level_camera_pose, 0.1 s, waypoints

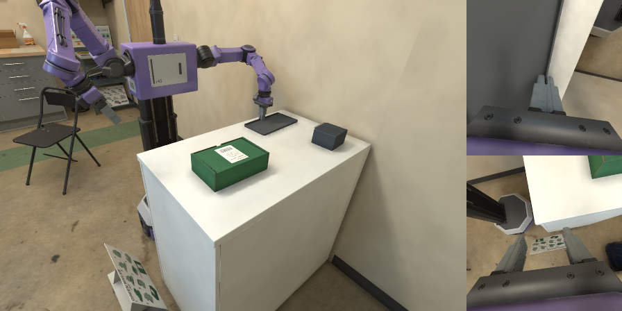R -411 343 797, 39 87 30, 62 0 -79, 64. L 184 525 1281, 0 100 0, -67 0 74, 3. Base. Camera 1442, 2 52 85, 100 -4 0
R397586449539587530562500421064 L546631570500600500433500574003 B500500500

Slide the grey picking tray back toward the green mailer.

L532631559500600499434501575000
